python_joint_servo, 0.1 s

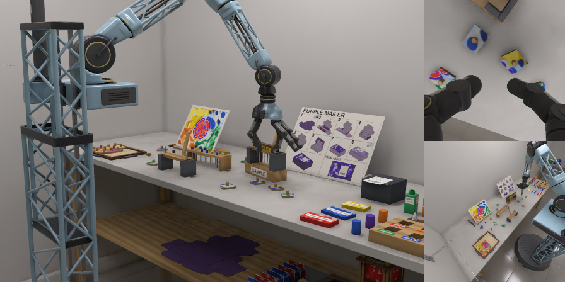R joints 12 51 -26 105 39 33 0, 610 -338 160, 0 1 -100, 46 -89 -1, 32, tips 0 -29 176, 30 124 157, 0 27 178, -30 124 157. Torso joints 681. Camera -823 -1824 583, 61 77 -19, 79 -62 0
arm.servo_j([0.206, 0.890, -0.456, 1.836, 0.681, 0.584, -0.006])
arm.gripper.move(0.032)
arm.move_thumb(0.000, -0.029, 0.176)
arm.move_index(0.030, 0.124, 0.157)
arm.move_middle(0.000, 0.027, 0.178)
arm.move_ring(-0.030, 0.124, 0.157)
torso.move(0.681)

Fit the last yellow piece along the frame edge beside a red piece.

arm.servo_j([0.280, 1.002, -0.431, 1.740, 0.728, 0.563, 0.024])
arm.move_thumb(0.000, -0.028, 0.176)
arm.move_index(0.030, 0.125, 0.158)
